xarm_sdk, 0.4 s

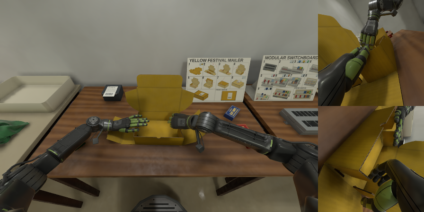R 491 -113 53, 61 -19 -77, 15 98 -13, 46, tips 14 16 124, 21 77 126, 4 77 125, -13 72 121, -28 74 110. L 461 131 6, -1 -60 -80, -18 79 -59, 28, tips 51 -105 73, 27 -143 97, 4 -154 102, -17 -143 100, -42 -124 81. Base. Head 0 45. Camera 101 0 585, 71 0 -71, 0 -100 0
right.set_servo_cartesian([490.8, -113.2, 52.6, -170.4, 38.5, 177.5])
right.set_gripper_position(406)
right.move_thumb(14.5, 16.0, 124.2)
right.move_index(20.8, 76.8, 125.7)
right.move_middle(3.9, 77.0, 125.3)
right.move_ring(-12.6, 72.1, 121.1)
right.move_little(-28.2, 74.3, 110.3)
left.set_servo_cartesian([460.6, 130.5, 5.7, -143.6, -6.7, -171.7])
left.set_gripper_position(250)
left.move_thumb(51.1, -105.3, 73.1)
left.move_index(26.6, -143.5, 96.8)
left.move_middle(4.4, -153.6, 102.2)
left.move_ring(-16.8, -143.4, 99.7)
left.move_little(-42.5, -123.8, 81.0)
base.move(0.0, 0.0, 0.0)
head.move(0.0, 45.0)

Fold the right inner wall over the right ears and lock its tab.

right.set_servo_cartesian([471.8, -128.2, 126.6, -175.4, 26.5, 175.7])
right.set_gripper_position(433)
right.move_thumb(14.7, 14.3, 124.3)
right.move_index(20.8, 78.6, 125.8)
right.move_middle(3.9, 79.0, 125.3)
right.move_ring(-12.7, 79.2, 121.1)
right.move_little(-27.2, 81.4, 109.2)
left.set_servo_cartesian([455.8, 130.6, -10.7, -145.0, -6.9, -171.7])
left.set_gripper_position(297)
left.move_thumb(54.8, -100.5, 79.5)
left.move_index(27.0, -143.2, 97.2)
left.move_middle(4.2, -153.1, 102.6)
left.move_ring(-17.8, -145.4, 95.2)
left.move_little(-41.4, -120.5, 86.4)
base.move(-0.1, 0.0, 0.0)
